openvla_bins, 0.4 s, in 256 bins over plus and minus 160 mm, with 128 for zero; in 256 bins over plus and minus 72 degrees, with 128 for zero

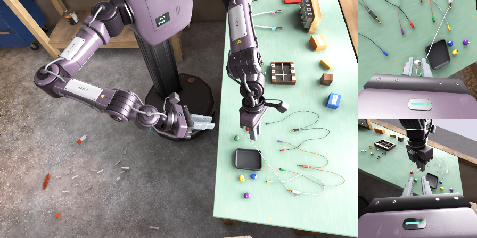R 99 12 724, 95 8 31, 19 65 -74, 20. L 270 53 780, 26 73 63, -60 63 -49, 20. Camera 783, -15 -49 -86

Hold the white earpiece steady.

165 132 140 128 128 128 47 127 117 126 120 91 113 32
